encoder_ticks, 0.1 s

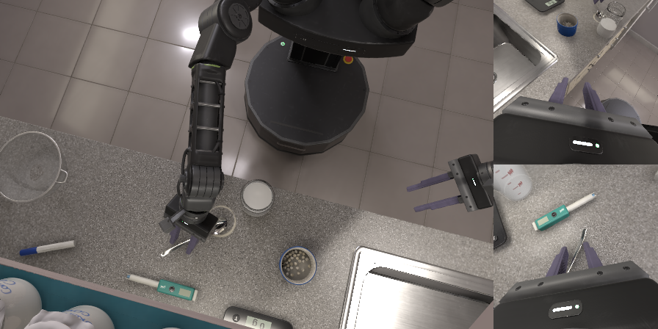R joints 8 69 32 36 -68 56 36, 828 -244 30, 51 -16 -85, -29 -96 0, 37. L joints -2 23 -29 90 40 63 -104, 589 266 116, 33 -58 -74, -86 -50 1, 37. Torso joints 557. Camera 799 -90 968, -21 -5 -98, -25 97 0
2144,2830,2408,2456,1275,2691,2454,37,2024,2314,1716,3076,2501,2763,862,37,557

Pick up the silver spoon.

2144,2835,2405,2455,1274,2685,2456,37,2024,2314,1716,3076,2501,2763,862,37,557
